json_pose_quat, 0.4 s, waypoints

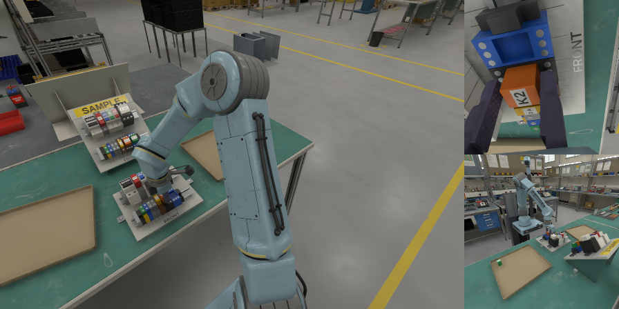R 492 8 68, 0 -1 -100, -100 0 0, 37. Base. Camera 5 131 653, 58 -48 -66, -63 -77 0
{"arm": {"position": [0.492, 0.008, 0.068], "rotation": [0.001, 0.708, -0.706, 0.002], "gripper": 0.037}, "base": [0.000, 0.000, 0.000]}

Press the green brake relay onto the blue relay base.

{"arm": {"position": [0.492, -0.009, 0.105]}}
